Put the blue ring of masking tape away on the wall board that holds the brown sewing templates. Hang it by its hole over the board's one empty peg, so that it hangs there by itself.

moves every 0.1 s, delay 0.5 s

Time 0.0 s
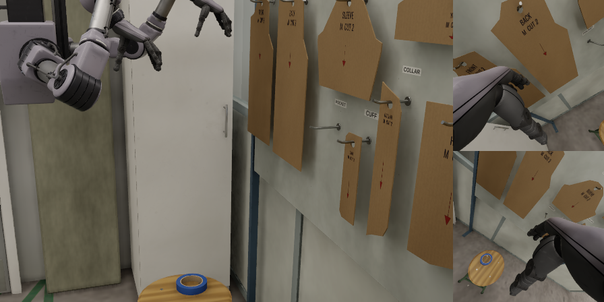C517 R433544612500600500595500530096t515488623i526605624m505606625r484606622l460602603e409549545 L487524700500600501405500470096t515512623i526395624m505394625r484394622l460398603e414537714

hold
B500498500
B500493500
B500485500
B500478500
B500471500
B500464500
B500457500
B500451500
B500446500
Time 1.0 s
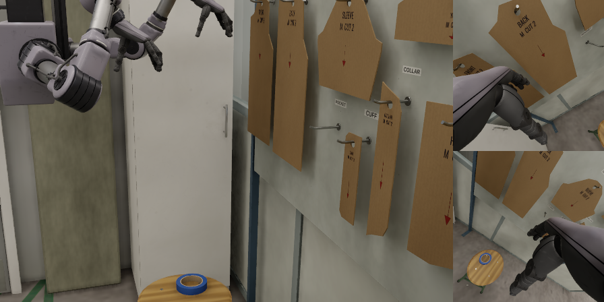C517 R435544607500600500595500530096t515488623i526605624m505606625r484606622l460602603e411549540 L488524695500600501405500470096t515512623i526395624m505394625r484394622l460398603e415537709

B500442501
B500437501
B500434500
B500432500
B500430500
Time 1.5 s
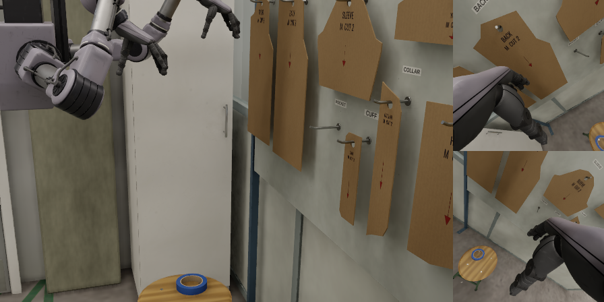C517 R442544584500600500595500530096t515488623i526605624m505606625r484606622l460602603e418549517 L495524672500600501405500470096t515512623i526395624m505394625r484394622l460398603e422537686

B500428500
B500428500
B500429500
B500430500
B500432501
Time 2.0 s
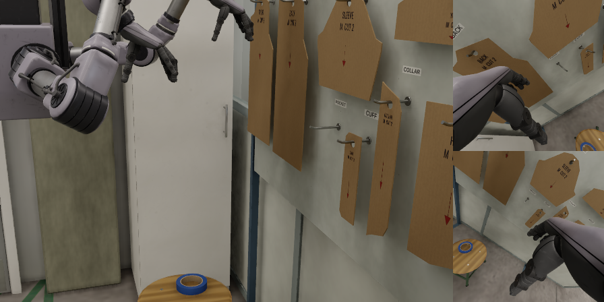C517 R453544550500600500595500530096t515488623i526605624m505606625r484606622l460602603e429549482 L506524638500600501405500470096t515512623i526395624m505394625r484394622l460398603e433537652

B500434501
B500436500
B500441500
B500447500
B500452500
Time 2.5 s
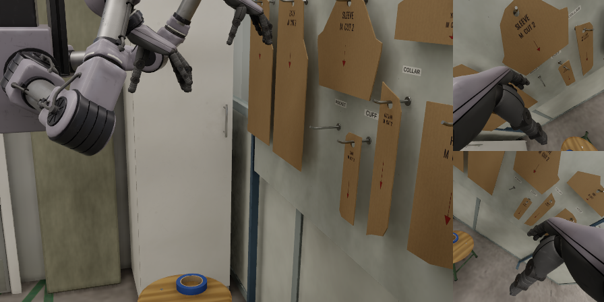C517 R465544513500600500595500530096t515488623i526605624m505606625r484606622l460602603e441549446 L518524601500600501405500470096t515512623i526395624m505394625r484394622l460398603e444537615

B500458500
B500463500
B500471500
B500477500
B500485500
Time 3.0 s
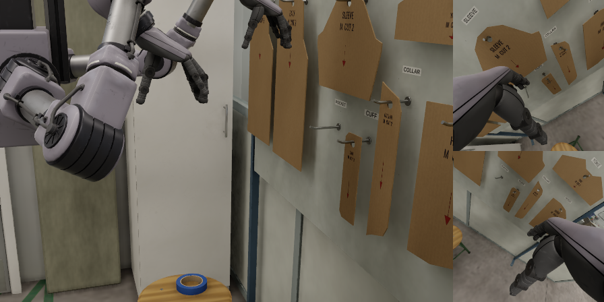C517 R474544483500600500595500530096t515488623i526605624m505606625r484606622l460602603e450549416 L527524571500600501405500470096t515512623i526395624m505394625r484394622l460398603e454537585

B500492500
hold
hold
hold
hold
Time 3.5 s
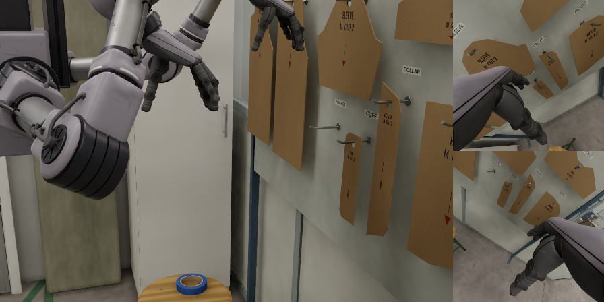C517 R479544469500600500595500530096t515488623i526605624m505606625r484606622l460602603e455549402 L531524557500600501405500470096t515512623i526395624m505394625r484394622l460398603e458537571

hold
R500504500e500504500 L500503500e500503500
R500510500e500510500 L500510500e500510500
R500516500e500516500 L500516500e500516500
R500521500e493516495 L500522500e500522499
R500526500e476507484 L500526500e500527498
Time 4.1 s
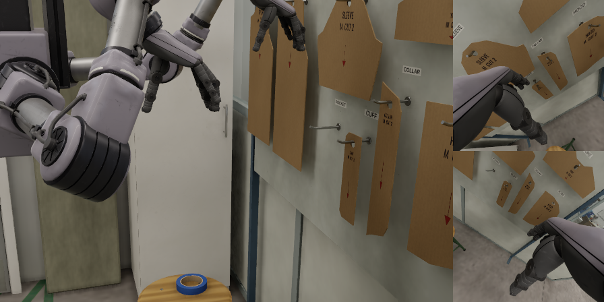C517 R479544469500600500595500530096t515488623i526605624m505606625r484606622l460602603e455549401 L532524557500600501405500470096t515512623i526395624m505394625r484394622l460398603e458537571

R499523499e485511490 L499523500e500524499
R500521499e494516496 L500521500e500521500
R501520501e499521500 L501520501e500520500
R500521500e500521500 L500522500e500521500
R500520500e499520500 L500520499e500520500
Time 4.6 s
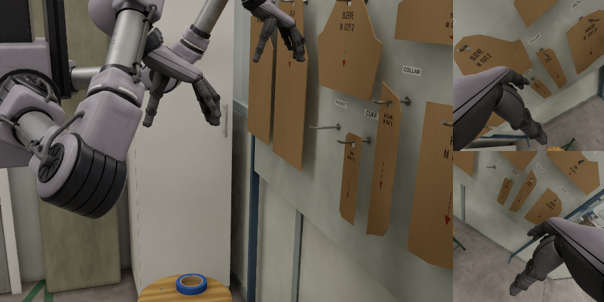C517 R479553469500600500595500530096t515488623i526605624m505606625r484606622l460602603e450555398 L532534557500600501405500470096t515512623i526395624m505394625r484394622l460398603e459546570

R500520500e499520499 L500520500e500520500
R500519500e503522502 L500519500e500519500
R500520500e499520500 L500520500e500520500
R500520500e500520500 L500519500e500520500
R500520499e503522502 L500520500e500520500
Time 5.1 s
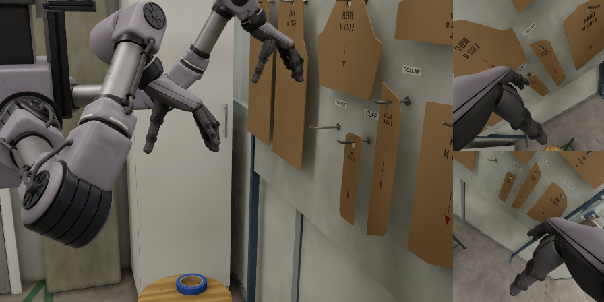C517 R479565469500600500595500530096t515488623i526605624m505606625r484606622l460602603e449565397 L532545557500600501405500470096t515512623i526395624m505394625r484394622l460398603e459558570

R500518500e506524504 L500519500e500519500
R500516500e515529510 L500516500e500516501
R500510500e519525513 L500510500e500509501
Re511512508
hold
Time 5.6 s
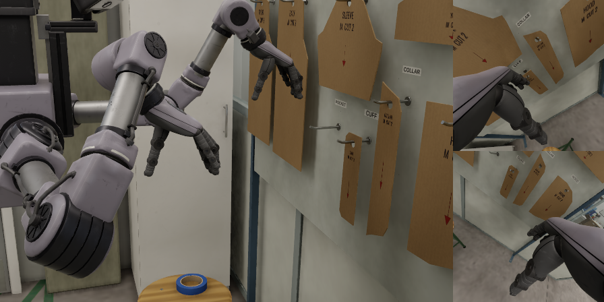C517 R479576469500600500595500530096t515488623i526605624m505606625r484606622l460602603e449577398 L532556557500600501405500470096t515512623i526395624m505394625r484394622l460398603e459569570

hold
hold
R500501500
L500502501t500498501i500502501m500502500r500502500l500502501
L501508505499497500500t500495501i499505501m500506500r501506500l501504502
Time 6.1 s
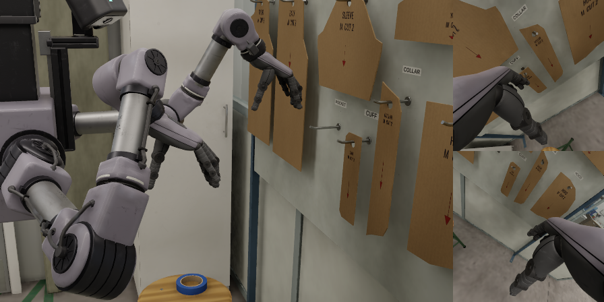C517 R479580469500600500595500530096t515488623i526605624m505606625r484606622l460602603e455586402 L532560557500600501405500470096t515512623i526395624m505394625r484394622l460398603e458573571

L504517511498494501500t500491501i499509501m500509500r501509500l501506503
L506528518496492502500t500490501i499510500m500511500r501510500l501506503
L506536524495489502500t500489500i499510500m500511500r501510500l501506503
L506543528495487502500t500489500i499510500m500511500r501511500l502507503
L505545528496487501500t500489500i499510500m500511500r501511500l502508502
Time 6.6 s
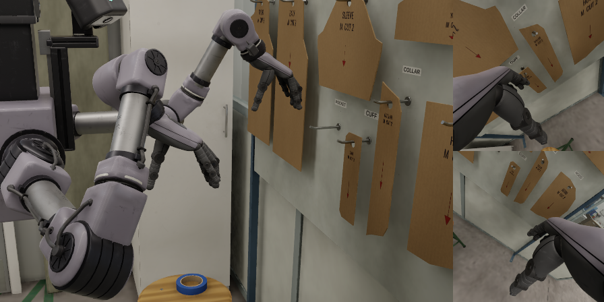C517 R479580469500600500595500530096t515488623i526605624m505606625r484606622l460602603e454585401 L532562557500600500405500468096t515510624i526397625m505396625r484396622l461400604e459575571

L504547529496486502500t500489500i499511500m500511500r501511500l502509501
L502548529496486502500t500498500i500500499m500501500r500505500l502507500
L500548529497486502500t500485499i500506500m500503500r500505500l501507500
L498547527497487502500t500501500i500502500m500502500r500501500l500502500
L497547527497487502500t500498500i499505500m500505500r500503500l501503500
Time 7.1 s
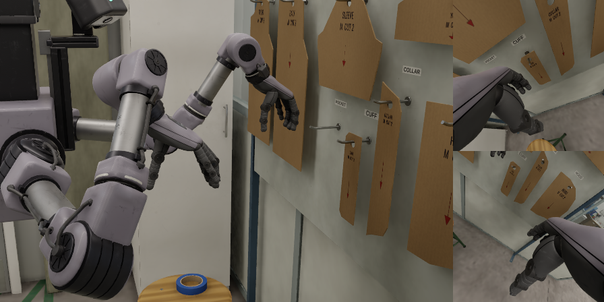C517 R479580469500600500595500530096t515488623i526605624m505606625r484606622l460602603e454585401 L535581570498600492414494450065t515493624i524414626m505413625r486413622l463411609e458590576

L495548527498487502500t500494499i500504500m500503500r500502500l501502500
L493548527499486502500t501475495i499512499m500506499
L491548526499487502500t500501500i500501500m500501500
L490546526499487501500t500508501
L489547526499487501500
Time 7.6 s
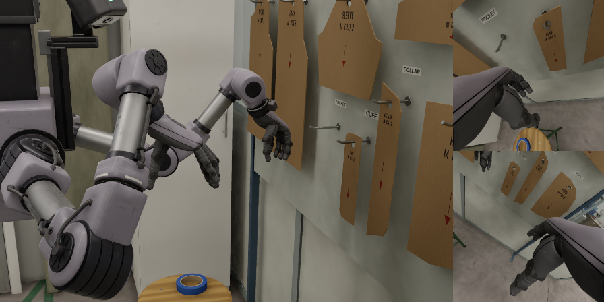C517 R479580469500600500595500530096t515488623i526605624m505606625r484606622l460602603e454585401 L534607585497599484430487430049t515485625i523421625m505420625r486420622l465420609e454607581

L487546525499488502500
L485546525500488502500i500499500
L483546525501488502500
L482546524501488502500
L481545524501488501500
